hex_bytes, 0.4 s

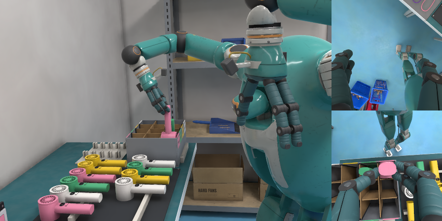R -16 285 1260, 49 86 -12, -19 -3 -98, 22, tips 0 -20 145, 12 21 147, -12 17 146. L 167 181 602, 0 100 0, -34 0 94, 126, tips 0 75 145, 12 -74 147, -12 -74 147. Base. Camera 497, -1 23 97, 100 5 0

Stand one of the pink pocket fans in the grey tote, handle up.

6B17F1A078008237E2F1C800800800800800800800800800800800800800800800000800800800800800800800800800800800800
